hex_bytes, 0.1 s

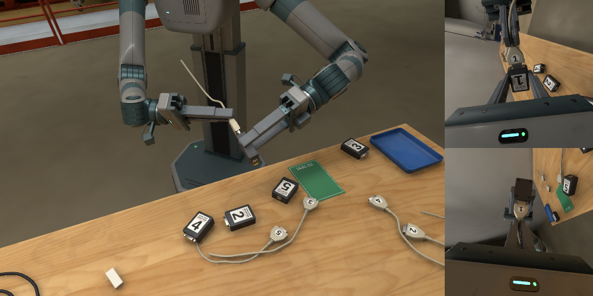R -13 406 592, 98 -2 -20, 12 87 47, 7. L 27 443 514, -82 35 -45, 13 88 46, 49. Camera 645, -5 65 75, 100 7 0

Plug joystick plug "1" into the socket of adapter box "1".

80A8018087F581B800FF780F808803800800800B14
